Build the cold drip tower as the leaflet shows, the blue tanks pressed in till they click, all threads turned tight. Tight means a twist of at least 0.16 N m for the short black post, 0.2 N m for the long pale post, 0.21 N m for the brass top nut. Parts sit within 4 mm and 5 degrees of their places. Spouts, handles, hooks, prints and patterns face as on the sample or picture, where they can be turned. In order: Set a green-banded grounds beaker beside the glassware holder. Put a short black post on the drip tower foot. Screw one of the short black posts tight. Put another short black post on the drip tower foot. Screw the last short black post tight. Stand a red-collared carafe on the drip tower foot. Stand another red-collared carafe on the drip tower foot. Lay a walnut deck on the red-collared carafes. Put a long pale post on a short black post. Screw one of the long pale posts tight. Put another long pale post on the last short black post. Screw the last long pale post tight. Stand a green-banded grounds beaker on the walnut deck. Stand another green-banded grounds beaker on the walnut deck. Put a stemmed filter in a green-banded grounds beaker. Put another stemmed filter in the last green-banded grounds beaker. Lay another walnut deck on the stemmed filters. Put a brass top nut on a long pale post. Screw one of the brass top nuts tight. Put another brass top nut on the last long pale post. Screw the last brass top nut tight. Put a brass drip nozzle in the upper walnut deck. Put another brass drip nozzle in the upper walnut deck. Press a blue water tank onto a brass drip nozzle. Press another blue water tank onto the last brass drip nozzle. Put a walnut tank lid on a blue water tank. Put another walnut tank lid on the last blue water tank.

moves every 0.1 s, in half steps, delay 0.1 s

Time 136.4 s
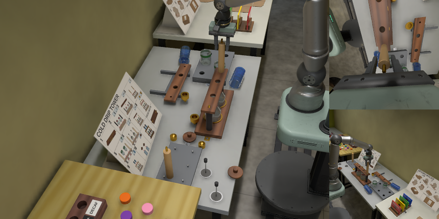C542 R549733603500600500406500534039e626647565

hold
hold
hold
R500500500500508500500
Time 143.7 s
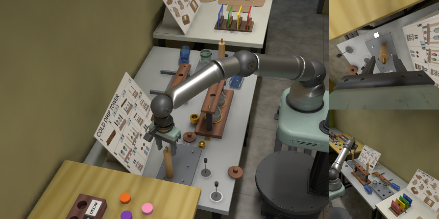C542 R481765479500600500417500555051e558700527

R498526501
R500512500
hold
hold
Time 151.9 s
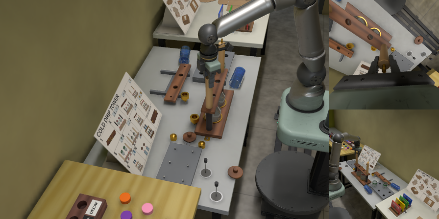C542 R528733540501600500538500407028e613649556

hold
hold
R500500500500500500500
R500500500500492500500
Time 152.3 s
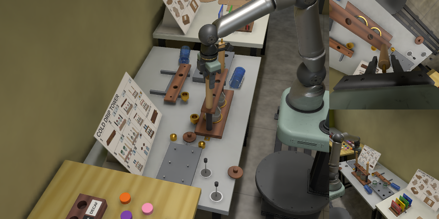C542 R528733541500600500538500407039e613649556

R500500500500456500500
R500500500500416500500
R500500500500398500500
R500500500500396500500
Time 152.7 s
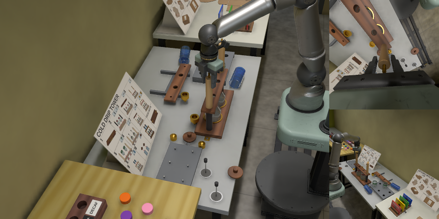C542 R528733541500600500580500440039e613649557

R500500500500396500500
R501500502500396500500
R500500500500396500500
R500500500500396500500
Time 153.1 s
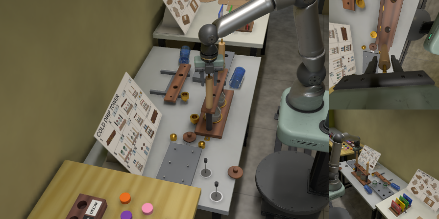C542 R528733541500600500599500515039e613649558

R500500500500396500500
R500500500500396500500
R500500500500396500500
R500500500500396500500
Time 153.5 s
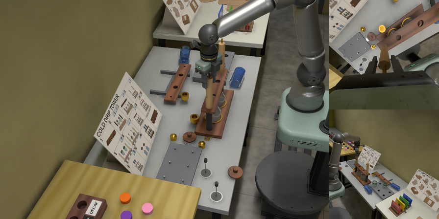C542 R528733541500600500558500581039e613649558

R500500500500396500500
R500500500500396500500
R500500500500396500500e497500512
R500500500500394500500
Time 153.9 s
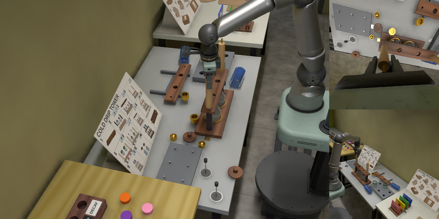C542 R528733540500600500482500598039e613649560

R501500502500396500500
R500500500501396502500
R500500500501396502500
R500500500502396499500
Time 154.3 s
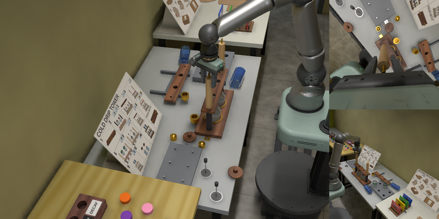C542 R528733541500600500417500556039e613649562

R499500498502396499500
R500498500500396500500
R500498500500394500500
R500500500500394500500
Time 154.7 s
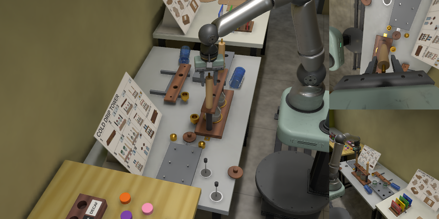C542 R528733541500600500402500479039e612650563

R500500500500396500500
R500500500500396500500
R500500500500396500500
R500500500500396500500
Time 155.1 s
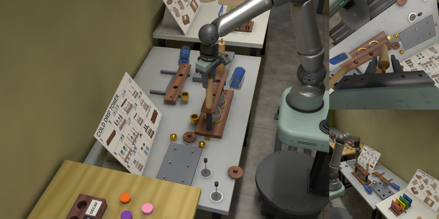C542 R528733541500600500447500415039e612650565

R500500500500396500500
R500500500500404500500
R500500500500440500500
hold
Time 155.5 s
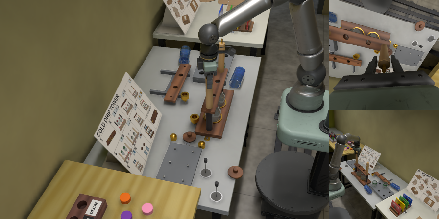C542 R528733541500600500510500400039e611650566

hold
R500500500500500500461
hold
hold
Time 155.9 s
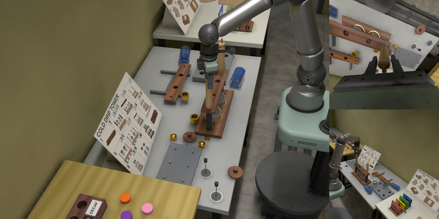C542 R528733541500600500511500401029e611650566

hold
R500500500500508500500
R500500500500546500500
R500500500500584500500
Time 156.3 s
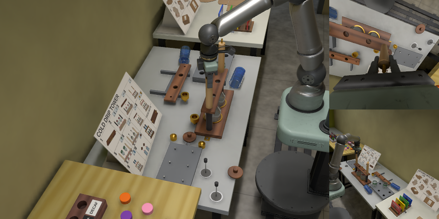C542 R528733541500600500496500400029e611650566

R500500500500600500500
R500500500500604500500
R500500500500604500500
R500500500500604500500
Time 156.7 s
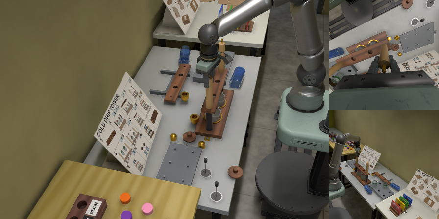C542 R528733541500600500427500432029e612650564

R499500498500604500500
R499500498500604500500
R499500498499604503500
R499500498501604502500
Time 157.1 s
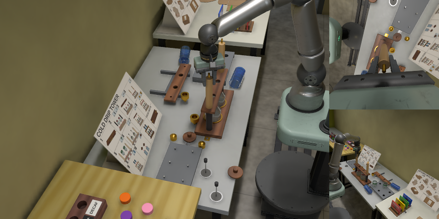C542 R528733541500600500400500505029e612649562

R497500499500606500500
R497500499501606502500
R497500499501604502500
R497500499501604502500
